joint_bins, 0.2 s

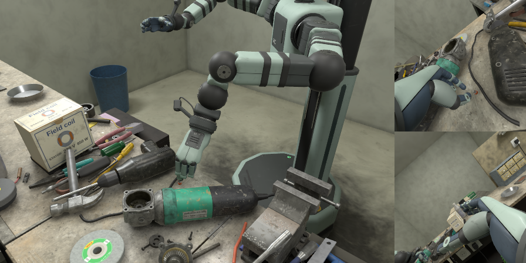R joints 110 42 47 93 -38 -11 13, 577 -38 251, -16 99 6, 99 15 7, 81, tips 13 -10 103, 18 89 104, 3 90 105, -11 90 102. L joints 94 75 90 83 74 33 -18, 499 558 35, 14 -6 -99, -41 -91 0, 3, tips 13 -27 103, 13 -50 104, 5 -37 61, -9 -34 55. Torso joints 571. Camera 492 1119 505, -4 -85 -53, -100 6 -1

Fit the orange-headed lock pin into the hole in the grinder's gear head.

128 128 128 128 128 128 128 255 128 128 128 128 128 128 128 128 128 128 128 128 128 128 128 128 128 128 128 28 127 128 128 128 129 128 128 129 127 128 128 129 128
